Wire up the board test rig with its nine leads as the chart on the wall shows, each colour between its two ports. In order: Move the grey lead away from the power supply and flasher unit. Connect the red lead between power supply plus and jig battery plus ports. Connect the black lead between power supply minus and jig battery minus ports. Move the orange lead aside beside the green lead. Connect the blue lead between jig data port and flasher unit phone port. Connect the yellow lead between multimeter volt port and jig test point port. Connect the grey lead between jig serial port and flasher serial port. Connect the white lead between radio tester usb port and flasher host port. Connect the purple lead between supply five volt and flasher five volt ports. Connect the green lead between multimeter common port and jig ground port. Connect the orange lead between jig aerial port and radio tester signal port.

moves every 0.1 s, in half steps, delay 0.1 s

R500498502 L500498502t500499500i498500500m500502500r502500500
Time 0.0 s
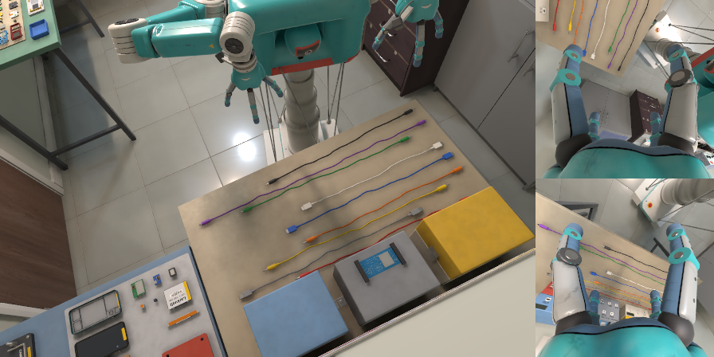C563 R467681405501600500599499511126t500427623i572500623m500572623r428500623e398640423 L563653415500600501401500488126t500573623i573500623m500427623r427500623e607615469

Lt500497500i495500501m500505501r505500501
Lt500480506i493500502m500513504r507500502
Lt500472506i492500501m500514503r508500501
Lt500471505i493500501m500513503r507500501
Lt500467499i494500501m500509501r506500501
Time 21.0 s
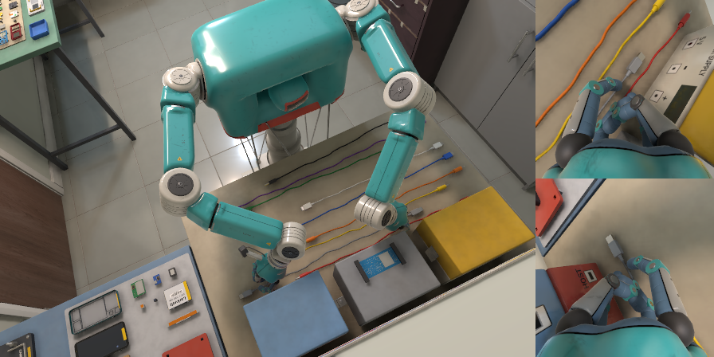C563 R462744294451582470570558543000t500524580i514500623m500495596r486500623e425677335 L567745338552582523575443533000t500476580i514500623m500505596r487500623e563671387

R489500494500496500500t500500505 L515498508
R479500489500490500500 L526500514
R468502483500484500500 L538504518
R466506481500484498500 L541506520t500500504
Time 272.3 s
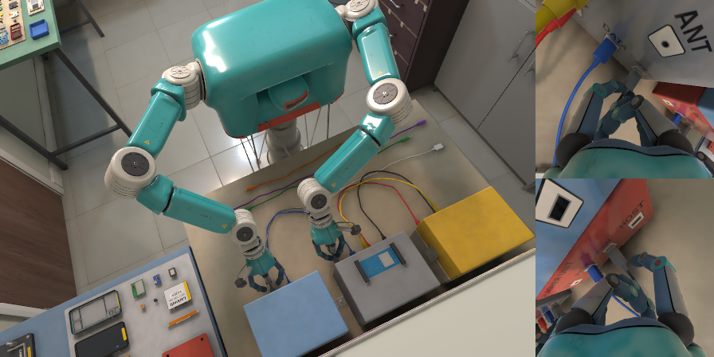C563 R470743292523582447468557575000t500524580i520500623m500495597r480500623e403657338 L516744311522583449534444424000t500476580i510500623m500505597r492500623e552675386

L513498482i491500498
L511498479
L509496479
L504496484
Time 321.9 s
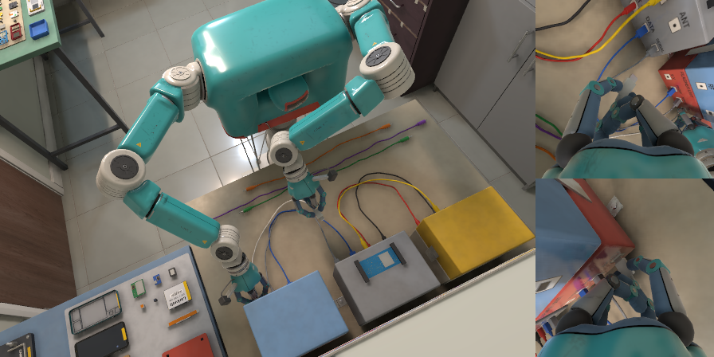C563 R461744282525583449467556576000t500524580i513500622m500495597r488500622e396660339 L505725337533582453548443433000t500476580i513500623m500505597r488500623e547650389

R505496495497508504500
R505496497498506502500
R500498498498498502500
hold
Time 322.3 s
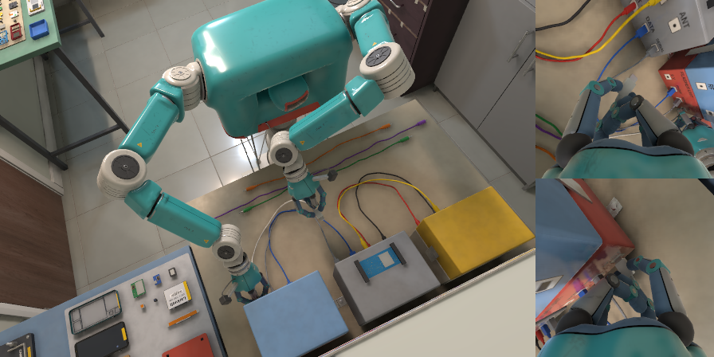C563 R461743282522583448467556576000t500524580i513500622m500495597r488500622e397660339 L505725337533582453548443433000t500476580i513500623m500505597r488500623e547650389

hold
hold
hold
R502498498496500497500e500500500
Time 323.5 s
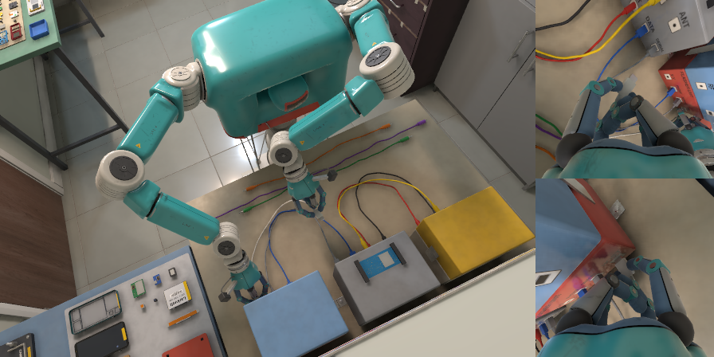C563 R461744282524579444467561572000t500524579i513500622m500495597r488500622e395661339 L505725337533582453548443433000t500476580i513500623m500505597r488500623e547650389

Ri501500499r499500499
Ri507500499r493500499
Ri507500499r493500499
Ri507500499r493500499
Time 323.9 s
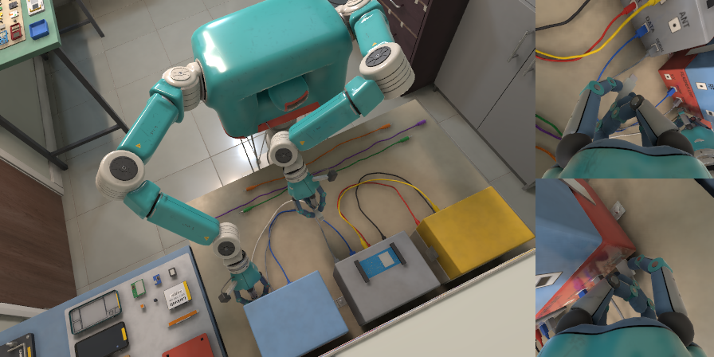C563 R461744282524579444467561572000t500524580i516500621m500495597r485500621e395661339 L505725337533582454548443433000t500476580i513500623m500505597r488500623e547650389

Ri505500501r494500501
Ri502500502r497500502
Ri500500502r500500502
R500498502
Rr502500501
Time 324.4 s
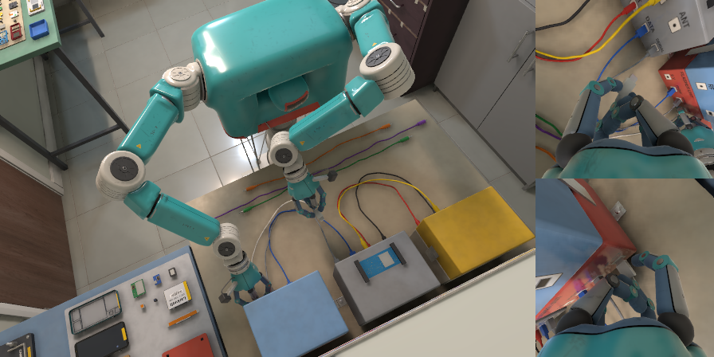C563 R461744282524579444467561572000t500524580i521500623m500495597r479500623e395661339 L505725337533582454548443433000t500476580i513500623m500505597r488500623e547650389

Ri499500500r501500500
hold
hold
R497496506
R494498511502500500500
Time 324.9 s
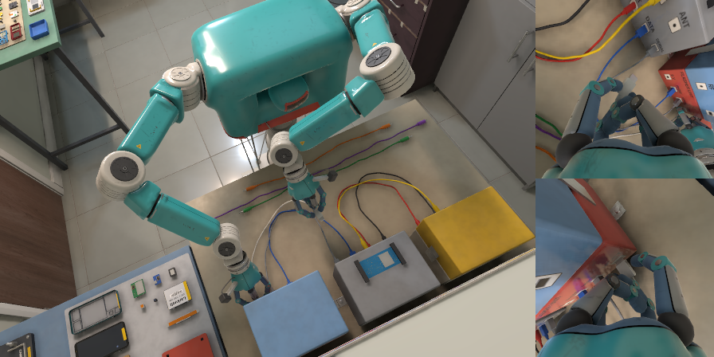C563 R461744282524579444467561572000t500524580i520500623m500495597r480500623e395661339 L505725337533582454548443433000t500476580i513500623m500505597r488500623e547650389

R494498515504502501500
R491498517506502501500
R492498515504502501500
R494498513504502501500
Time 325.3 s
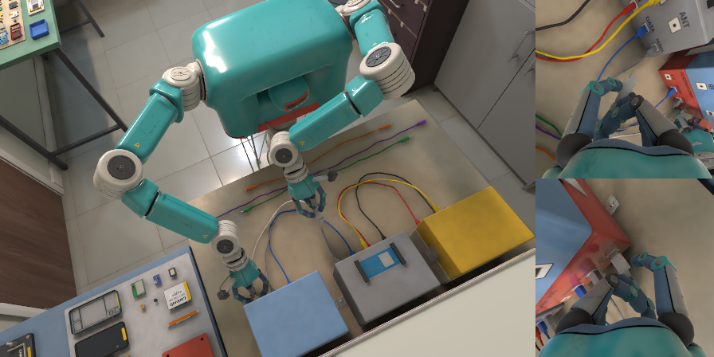C563 R459744285523581446468559574000t500524580i520500623m500495597r480500623e394660340 L505725337533582454548443433000t500476580i513500623m500505597r488500623e547650389

R496498512
R497496508
hold
hold
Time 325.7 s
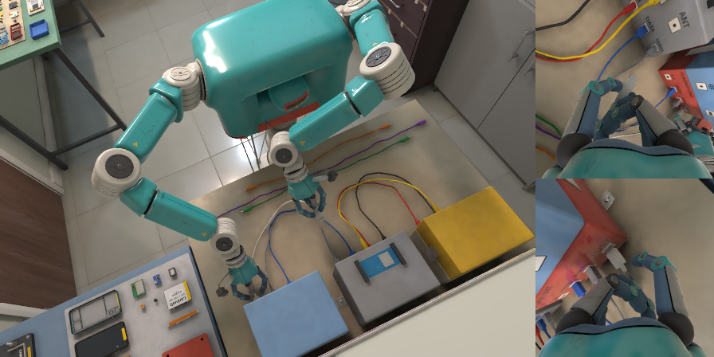C563 R459744286523582447468558575000t500524580i520500623m500495597r480500623e393659340 L505725337533582454548443433000t500476580i513500623m500505597r488500623e547650389

hold
Ri493500500r507500500
Ri493500501
Ri493500500r507500500
Ri493500500r507500500
Ri492500499r507500500
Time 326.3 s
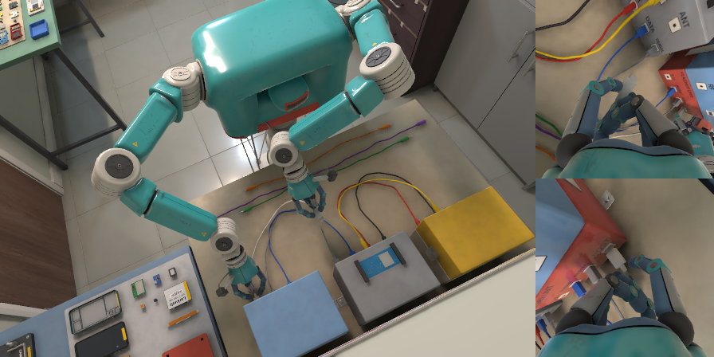C563 R459744286523582447468558575000t500524580i515500624m500495597r486500623e393659340 L505725337533582454548443433000t500476580i513500623m500505597r488500623e547650389

hold
hold
Ri498500500r503500499
Ri497500499r504500498
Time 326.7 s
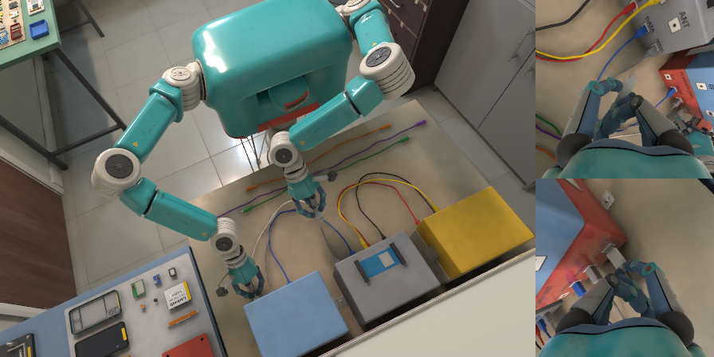C563 R459744287523582447468558575000t500524580i508500623m500495597r491500624e393659340 L505725337533582454548443433000t500476580i513500623m500505597r488500623e547650389

Ri496500499r506500497
Ri494500499r507500497
Ri493500498r508500497
Rr508500496
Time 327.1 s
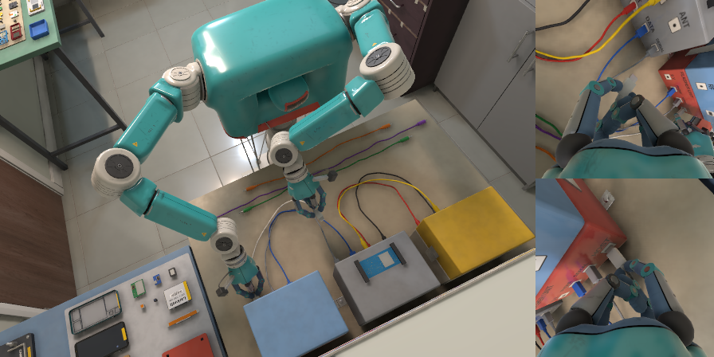C563 R459744287523582447468558575000t500524580i508500624m500495597r493500623e393659340 L505725337533582454548443433000t500476579i513500623m500505597r488500623e547650389

Ri492500495r508500496
R500496500
R500494498
R503494492
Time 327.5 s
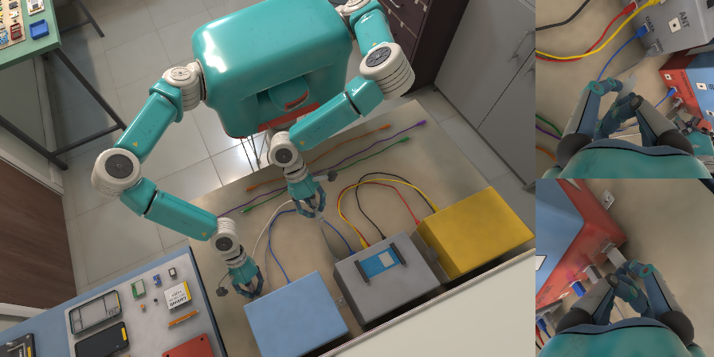C563 R459744287523582447468558575000t500524579i505500623m500495597r495500623e393659340 L505725337533582454548443433000t500476580i513500623m500505597r488500623e547650389

R506496489i502500501r498500501
R503496492
R503496496i501500500
Rr499500500
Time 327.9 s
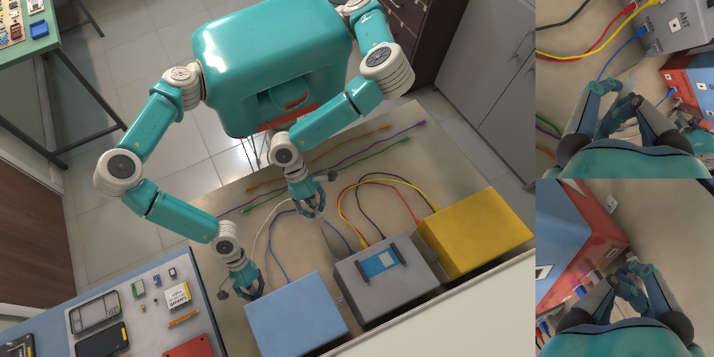C563 R459744284523582447468558575000t500524580i507500624m500495597r494500623e394659340 L505725337533582454548443433000t500476580i513500623m500505597r488500623e547650389

R500496502
hold
hold
R502498498
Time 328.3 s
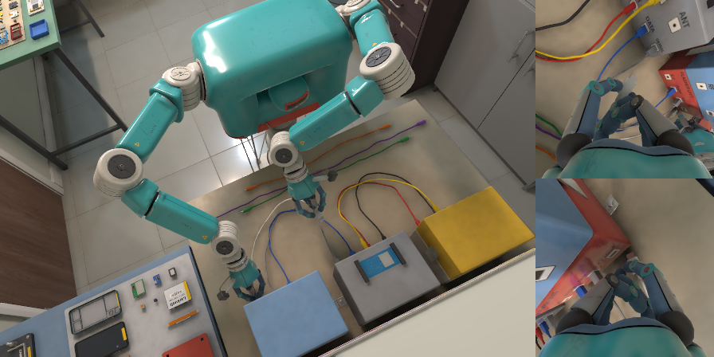C563 R460744284523582447468558575000t500524580i507500623m500495597r493500623e395659340 L505725337533582454548443433000t500476580i513500623m500505597r488500623e547650389

R505498497
R505500495
R501500496
R496498499
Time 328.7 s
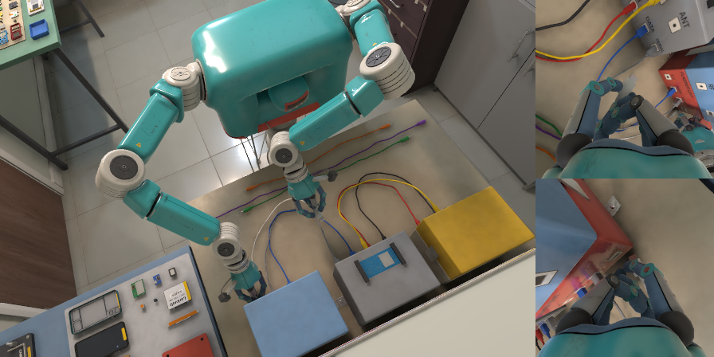C563 R460744283523582447468558575000t500524580i507500623m500495597r493500623e396660339 L505725337533582454548443433000t500476580i513500623m500505597r488500623e547650389

R494496499
R498494502
R502496502
hold
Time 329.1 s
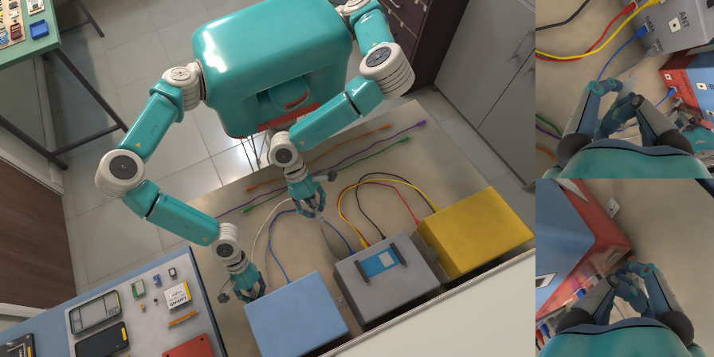C563 R460744283523582447468558575000t500524580i507500623m500495597r493500623e395660340 L505725337533582454548443433000t500476579i513500623m500505597r488500623e547650389

hold
hold
R500496502
Ri507500500r493500500
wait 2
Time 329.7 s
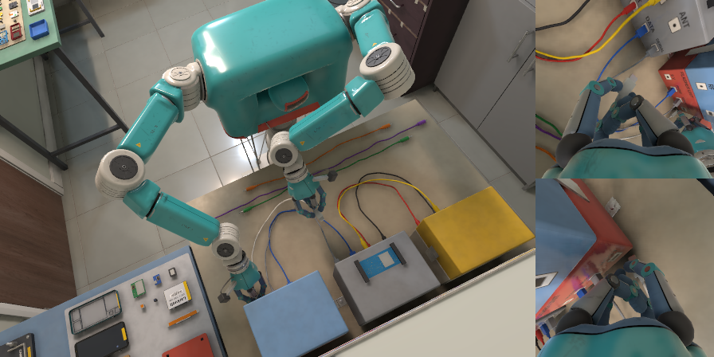C563 R460744283523582447468558575000t500524580i507500623m500495597r493500623e396660339 L505725337533582454548443433000t500476580i513500623m500505597r488500623e547650389

hold
hold
hold
hold
hold
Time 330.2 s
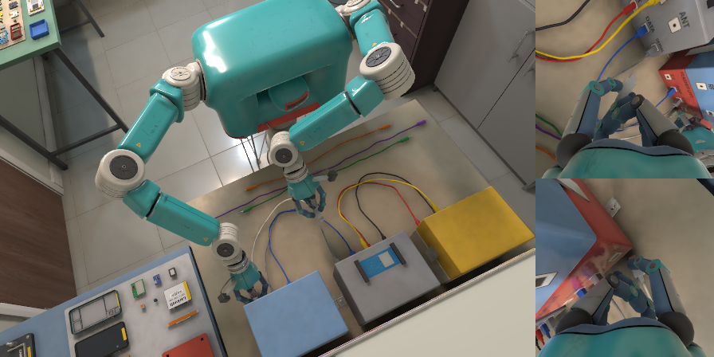C563 R460744283523582447468558575000t500524580i513500623m500495597r487500623e396660339 L505725337533582454548443433000t500476579i513500623m500505597r488500623e547650389

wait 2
R497498508
R494498513502500502500
R493496517
R495496517
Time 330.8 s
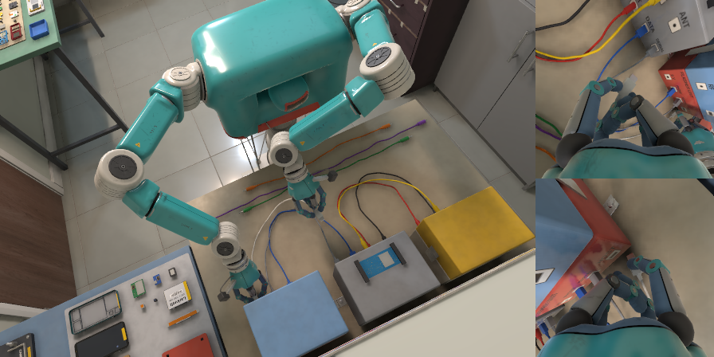C563 R460744284522582447468557576000t500524580i513500623m500495597r486500623e395659340 L505725337533582454548443433000t500476580i513500623m500505597r488500623e547650389

R496498514
R497498510
R497496506
R499496504
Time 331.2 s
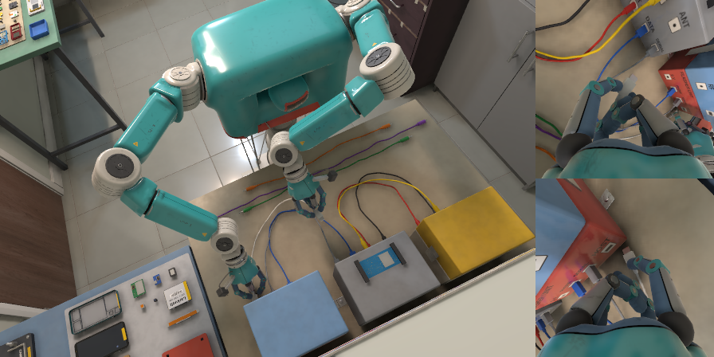C563 R459744287522582448468557576000t500524580i513500623m500495597r486500623e394659340 L505725337533582454548443433000t500476579i513500623m500505597r488500623e547650389

hold
R500498502
R499498504500502500500
R497496508500506500500
R496494514500512500500
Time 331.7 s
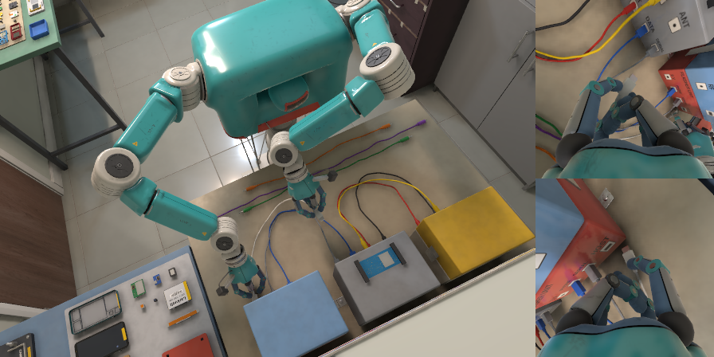C563 R459744287522582448468557576000t500524580i513500623m500495597r486500623e393659340 L505725337533582454548443433000t500476580i513500623m500505597r488500623e547650389

R493492521498518500500
R492494527498522500500
R494494523500520500500
R495494519500516500500
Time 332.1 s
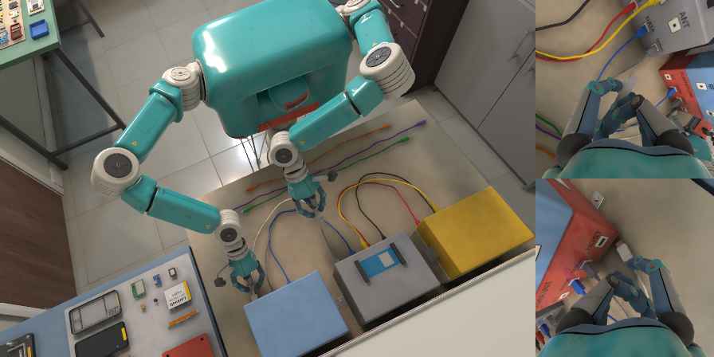C563 R457743291515582445478557579000t500524580i514500623m500495597r486500623e393659340 L505725337533582454548443433000t500476579i513500623m500505597r488500623e547650389

R496494516498512500500
R496496512500508500500
R499498506500504500500
hold
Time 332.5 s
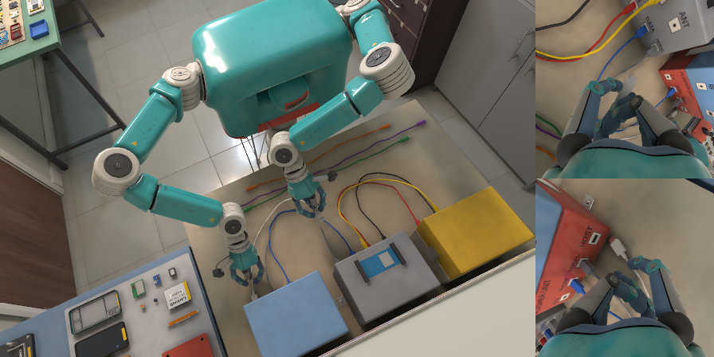C563 R456743295510582444486557581000t500524579i514500623m500495597r486500623e393659340 L505725337533582454548443433000t500476580i513500623m500505597r488500623e547650389

hold
hold
R499498492
R501500478
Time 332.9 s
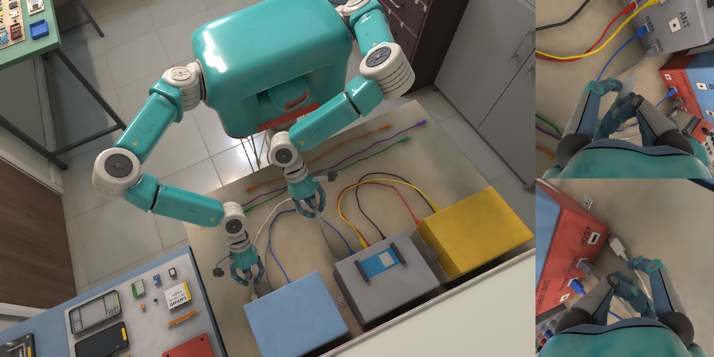C563 R456743295509582443486557581000t500524580i514500623m500495597r486500623e393659340 L505725337533582454548443433000t500476580i513500623m500505597r488500623e547650389

R503504466
R504506462
R504512472
R502516486
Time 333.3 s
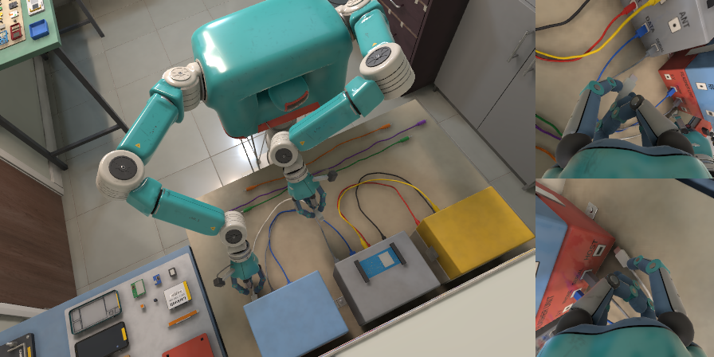C563 R457744288509582443486557581000t500524580i514500623m500495597r486500623e396661339 L505725337533582454548443433000t500476580i513500623m500505597r488500623e547650389

R501514496500500500500
R500512500
R500512502
R500510502
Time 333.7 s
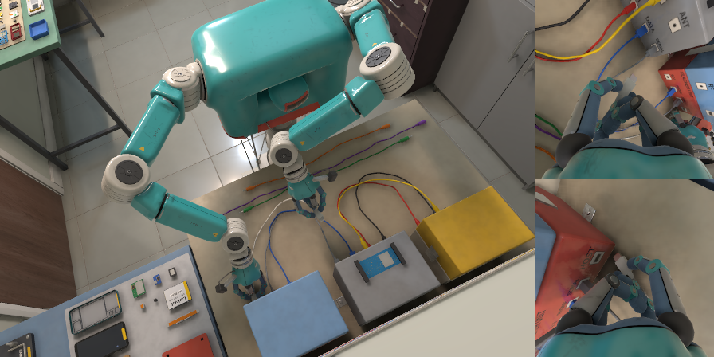C563 R457748286509582444486557581000t500524580i514500623m500495597r486500623e397663338 L505725337533582454548443433000t500476580i513500623m500505597r488500623e547650389

R498508502r501500500
R498508502i499500500r502500500
Ri498500500r503500500
Ri497500500
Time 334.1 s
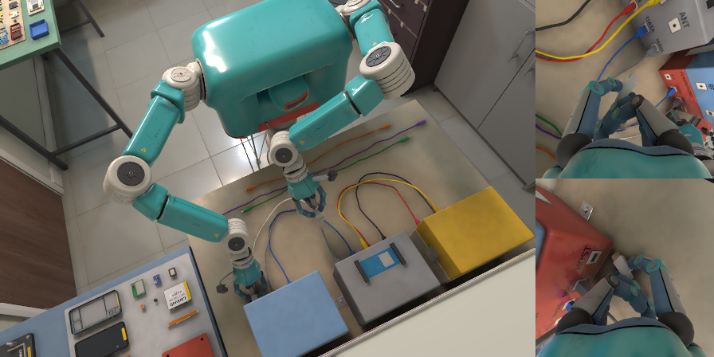C563 R458749286510582443486558580000t500524580i514500623m500495597r486500623e398665338 L505725337533582453548443434000t500476579i513500623m500505597r488500623e547650389

Ri496500499r504500500
Ri495500499
Ri492500499r508500499
Ri485500492r515500492
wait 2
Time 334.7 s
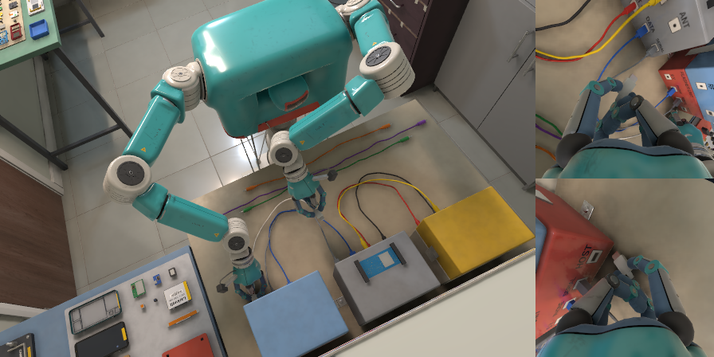C563 R458749286510582443486558580000t500524580i514500624m500495597r487500624e398664338 L505725338533582453548443434000t500476580i513500623m500505597r488500623e547650389

hold
Rr513500493
hold
hold
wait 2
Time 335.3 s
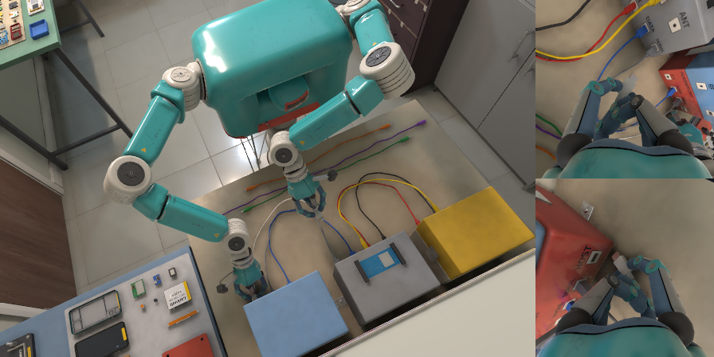C563 R458749286510582443486558580000t500524580i513500623m500495597r488500623e398665338 L505725337533582453548443433000t500476580i513500623m500505597r488500623e547650389

hold
Ri485500492r515500492
Rr515500491
hold
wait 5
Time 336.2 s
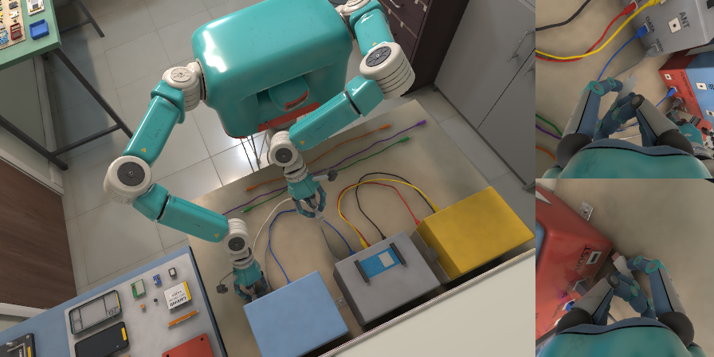C563 R457750285510582443486558580000t500524580i513500623m500495597r488500623e398665338 L505725337533582453548443433000t500476579i513500623m500505597r488500623e547650389

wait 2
R497498504
R497490504
R497478504e497482504
R499472504e499480504
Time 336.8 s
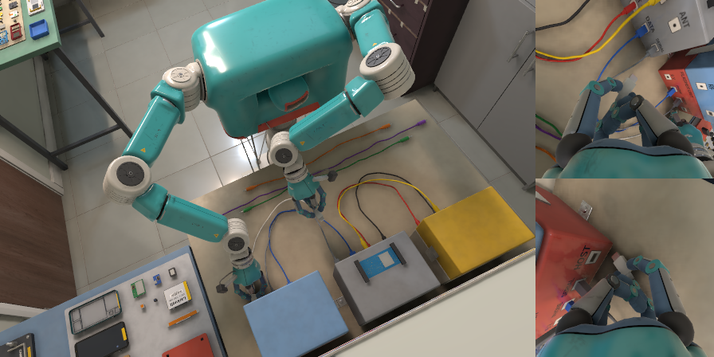C563 R457749286509582444486557581000t500524580i513500623m500495597r488500623e397664338 L505725337533582454548443433000t500476580i513500623m500505597r488500623e547650389

R499480504
hold
hold
hold
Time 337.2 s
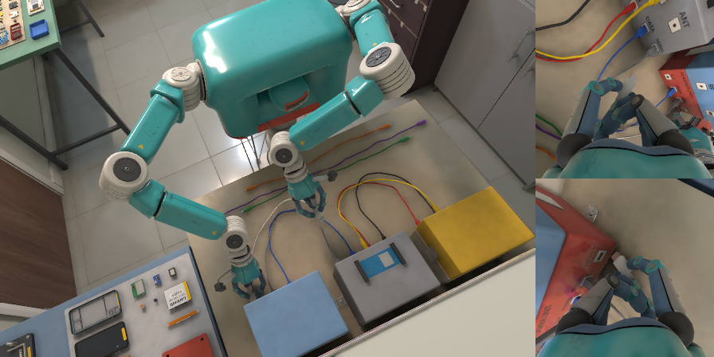C563 R457746286509582444486557581000t500524580i513500623m500495597r488500623e397661339 L505725337533582454548443433000t500476579i513500623m500505597r488500623e547650389

R501492506500496500500
R500486510500490500500
R501486508502482498500
R501490506502478498500
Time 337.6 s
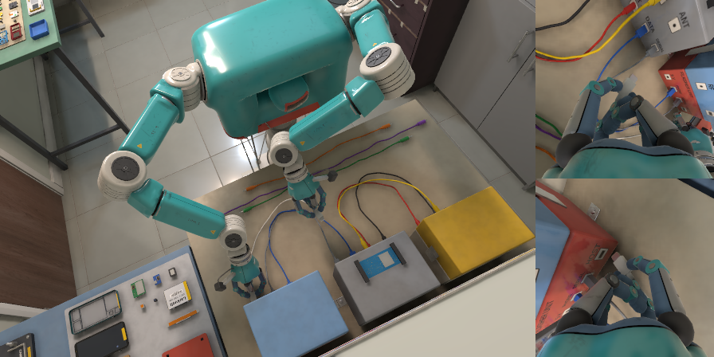C563 R457745287511582444484557581000t500524579i513500623m500495597r488500623e396660339 L505725337533582454548443433000t500476580i513500623m500505597r488500623e547650389

R502490502500480500500
R504492501500484500500
R502494500502488500500
R498494502502492500500
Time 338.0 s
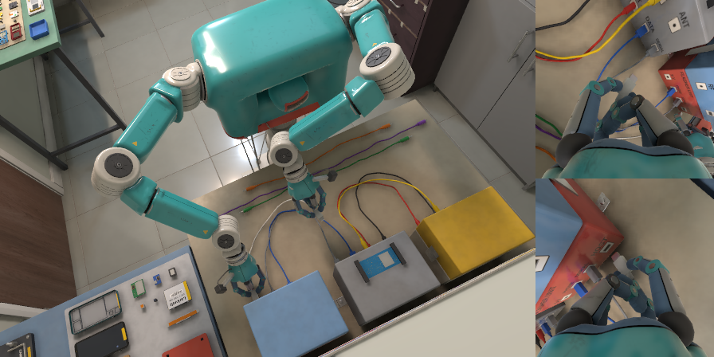C563 R458743288520582447472557578000t500524580i513500623m500495597r488500623e393659340 L505725337533582454548443433000t500476580i513500623m500505597r488500623e547650389

R498496502
R500498502
hold
hold
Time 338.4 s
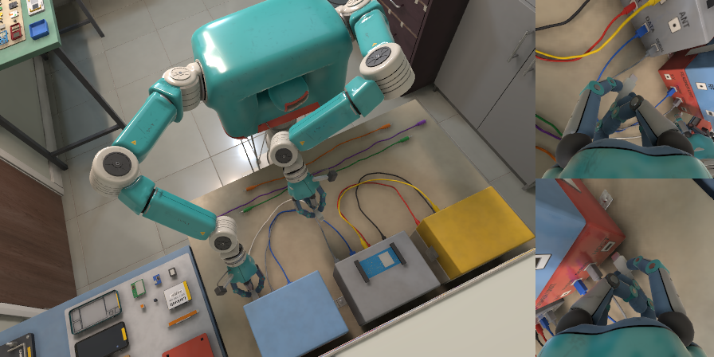C563 R458743287522583449469556577000t500524580i513500623m500495597r488500623e393658341 L505725337533582454548443433000t500476580i513500623m500505597r488500623e547650389

R503498496
R505498491498500500500
R506498489
R503498490
